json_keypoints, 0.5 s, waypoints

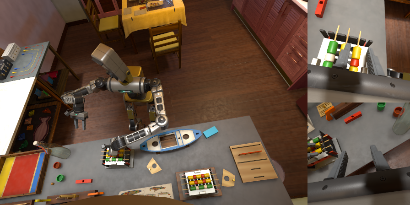R 421 -270 285, 68 -6 -73, -8 -100 0, 50. L 526 -74 164, 12 -69 -71, -99 -16 -1, 35. Base. Camera 725 452 1226, -49 -20 -85, -15 98 -15
{"right": {"points": [338.6, -263.4, 372.4, 423.6, -235.0, 285.2, 417.8, -305.0, 285.0]}, "left": {"points": [511.3, 8.9, 249.7, 498.7, -78.2, 163.8, 552.8, -69.6, 164.6]}, "base": [0.0, 0.0, 0.000]}

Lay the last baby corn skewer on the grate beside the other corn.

{"right": {"points": [338.9, -263.2, 372.5, 423.9, -234.9, 285.3, 418.1, -304.9, 285.1]}, "left": {"points": [517.9, 87.2, 316.2, 475.5, -4.8, 230.4, 588.0, 13.2, 231.0]}}
